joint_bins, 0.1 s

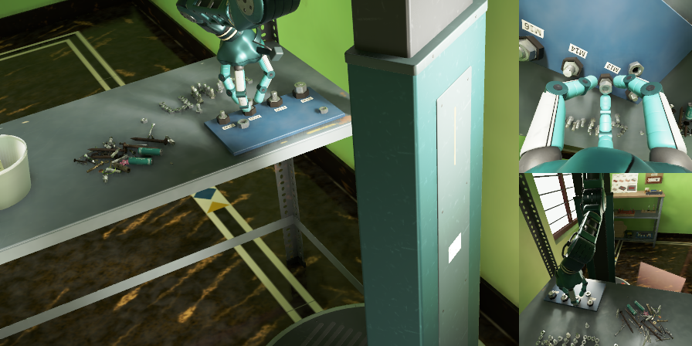R joints 21 10 69 -39 -89 -74, 364 -180 742, 0 0 -100, 53 85 0, 29, tips 0 -23 153, 20 11 153, -20 11 152. Torso joints 752. Base. Camera -648 1034 1566, 54 -65 -54, -81 -57 -12

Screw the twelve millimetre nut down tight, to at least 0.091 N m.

130 119 139 130 155 92 50 128 128 128 128 128 128 128 128 128 128 128 128 128
